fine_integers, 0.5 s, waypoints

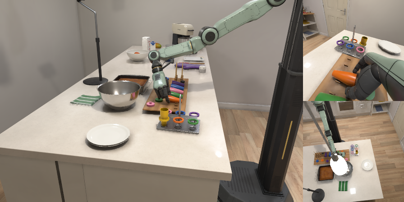R 625 223 62, -39 -13 -91, 2 99 -15, 33, tips 20 20 149, 20 92 150, 8 52 90, -13 48 80. Base. Camera 496 1556 588, 16 -91 -38, -98 -17 0
62534,22266,6245,-615,-27377,1957,3292,1986,2014,14867,1951,9229,14993,816,5203,8969,-1348,4839,7952,0,0,0

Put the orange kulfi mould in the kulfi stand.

62496,22195,6033,-620,-27400,1952,2585,1986,2514,14867,1951,8729,14993,816,5211,8899,-1349,4869,7971,5,0,-5
